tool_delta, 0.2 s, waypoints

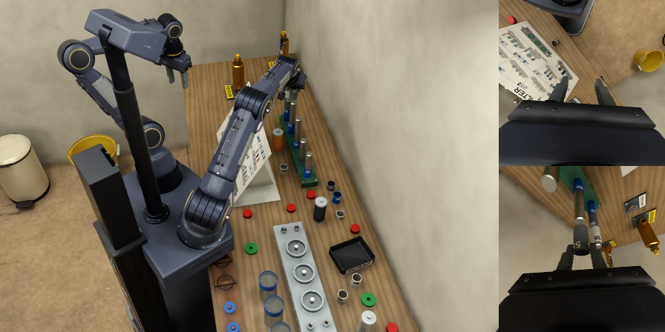R 155 1143 1491, 19 83 53, -94 0 34, 31. L -273 1021 1374, 0 100 0, -84 0 55, 52. Base. Camera 1416, -1 73 68, 100 2 0

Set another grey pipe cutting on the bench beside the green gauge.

R497501507500500499469 L500500500 B500500500
